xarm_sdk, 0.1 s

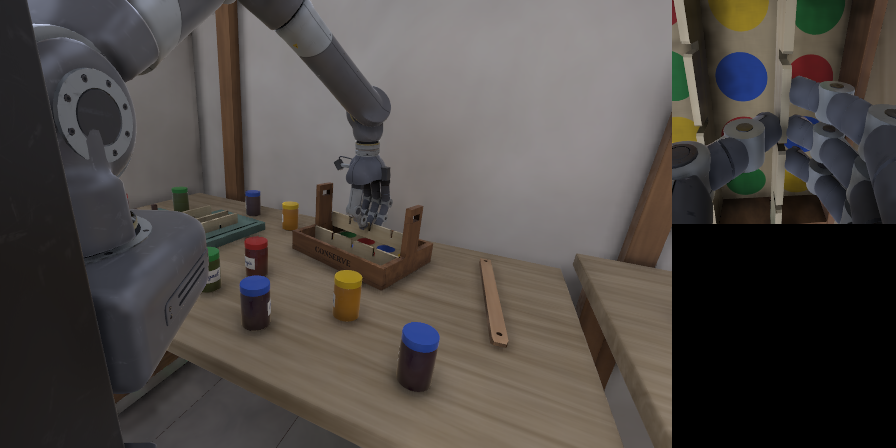R 599 -371 88, 7 -8 -99, 68 -72 11, 0, tips 0 -13 175, 30 10 178, 0 10 178, -30 10 178. Base. Camera -227 -222 364, 94 -8 -33, -7 -100 5
arm.set_servo_cartesian([598.8, -371.3, 88.5, 173.8, 0.0, 43.2])
arm.set_gripper_position(0)
arm.move_thumb(0.0, -13.1, 174.9)
arm.move_index(30.3, 10.0, 178.0)
arm.move_middle(0.0, 9.9, 178.1)
arm.move_ring(-30.3, 10.1, 177.8)
base.move(0.0, 0.0, 0.0)

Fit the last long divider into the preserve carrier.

arm.set_servo_cartesian([597.6, -371.0, 83.3, 173.7, 0.0, 43.2])
arm.set_gripper_position(2)
arm.move_thumb(0.0, 8.7, 163.5)
arm.move_index(30.3, -2.8, 172.6)
arm.move_middle(0.0, -4.2, 172.1)
arm.move_ring(-30.3, -1.5, 172.7)
